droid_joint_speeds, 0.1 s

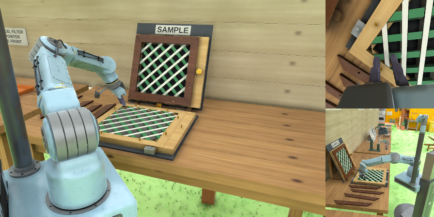R joints -92 68 -58 77 31 57 18, 396 562 70, 35 1 -94, 3 -100 0, 22. Torso joints 517. Base. Camera -24 -606 524, 45 81 -37, 87 -49 0

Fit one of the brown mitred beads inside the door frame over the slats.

[0.04, -0.31, 0.53, 0.06, -0.14, 0.04, -0.82, 0.36, 0.000, 0.000, 0.000, 0.00]
